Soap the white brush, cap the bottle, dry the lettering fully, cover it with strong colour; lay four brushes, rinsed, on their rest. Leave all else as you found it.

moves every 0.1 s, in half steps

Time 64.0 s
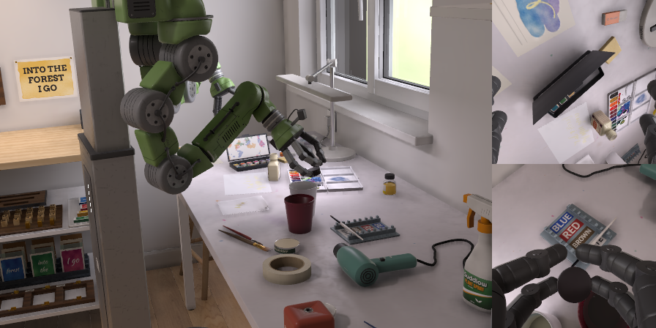C516 R538619651566571473452511413000t518491640i518504638m482522646r482478646e443613629 L482620839542587473586452483126t518574647i518426647m482426647r482574647e438584783

Rt500522488i500471481 B494495507
Rt500513493i500483490m500458475r500542475 B493494508
Rt500506497i500491496m500465483r500534483 B493494508
Rt500500499i500499500m500474489r500526489 B493494508
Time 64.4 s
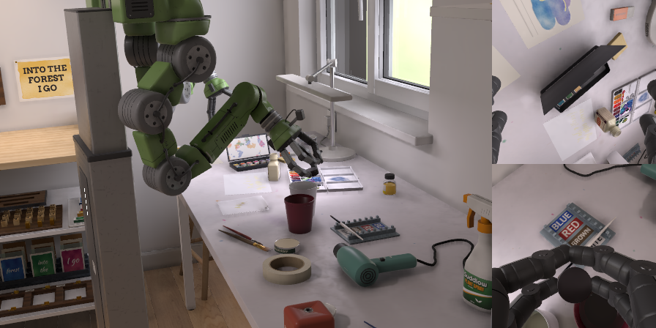C516 R537619651566571475454511412000t518492640i518503638m482522646r482479645e442613626 L477620837543587474587453485126t518574647i518426647m482426647r482574647e433584780

Rt500493502i500508504m500483494r500516494 B492494509
Rt500487504i500517507m500493498r500506498 B492493509
Rt500486505i500519508m500497500r500502500 B492493509
Rt500502500i500498499m500481493r500520493 B493494508
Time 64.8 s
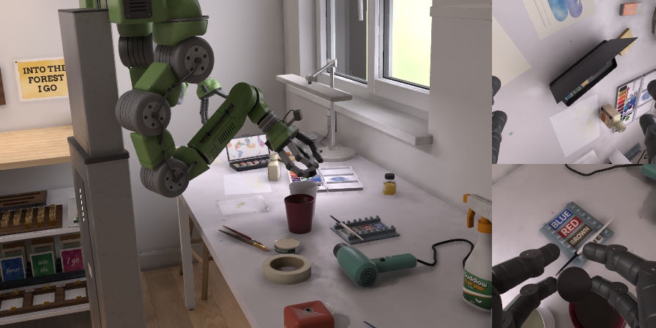C516 R536619650567571477457511410023t518479644i518518645m482523646r482477646e442613623 L470620834544587476587452488126t518574647i518426647m482426647r482574647e428584777

Rt500520491i500474485m500464482r500537482 B493495507
Rt500530484i500461474m500454471r500546471 B494495507
Rt500521488i500472481r500545472 B495495506
Rt500513493i500483491m500458476r500542476 B495496505
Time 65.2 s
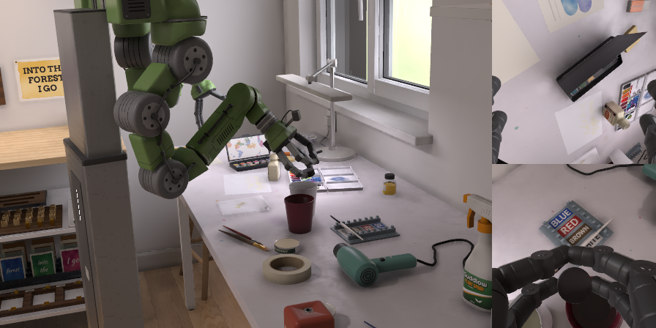C516 R535619649567571478459511410000t518492639i518502636m482521645r482479645e441613620 L465620832544587476587452489126t518574647i518426647m482426647r482574647e425584774

Rt500506497i500492496m500465483r500534483 B496497504
Rt501500500i500500501m500474489r500526489 B497498503
Rt500493502i500508504m500483494r500516494
Rt500487504i500517507m500493498r500506498 B500499501
